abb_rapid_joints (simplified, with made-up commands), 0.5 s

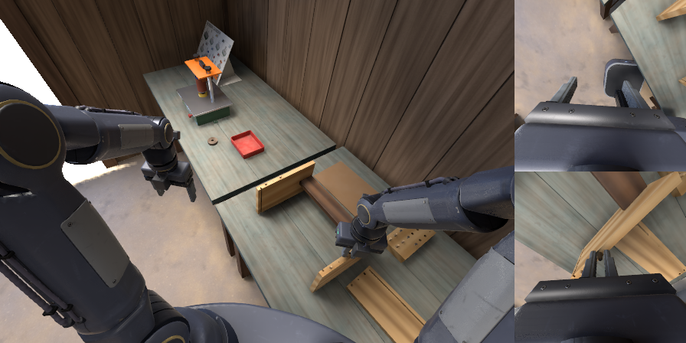R joints -19 31 -15 124 -25 30 27, 365 -179 180, 0 0 -100, 0 -100 0, 13. L joints -20 16 -38 110 -13 52 -8, 392 321 280, -1 1 -100, 0 -100 -1, 86. Torso joints 590. Base. Head 12 49. Camera 49 17 841, 64 13 -76, 21 -98 0
T_ROB_R: MoveAbsJ [-18.6,30.6,-15.5,124.2,-24.9,30.5,27.1], v10, fine, tool0;
T_ROB_R: g_MoveTo 13.2;
T_ROB_L: MoveAbsJ [-20.3,16.2,-37.6,110.3,-12.7,52.0,-8.2], v10, fine, tool0;
T_ROB_L: g_MoveTo 85.8;
Set_torso [590.0];
Set_base [0.0,0.0,0.0];
Set_head [11.9,49.2];

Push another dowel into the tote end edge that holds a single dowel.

T_ROB_R: MoveAbsJ [-20.6,27.2,-14.5,123.6,-23.9,35.1,27.6], v50, fine, tool0;
T_ROB_L: MoveAbsJ [-20.3,16.3,-37.5,110.2,-12.7,52.0,-8.3], v10, fine, tool0;
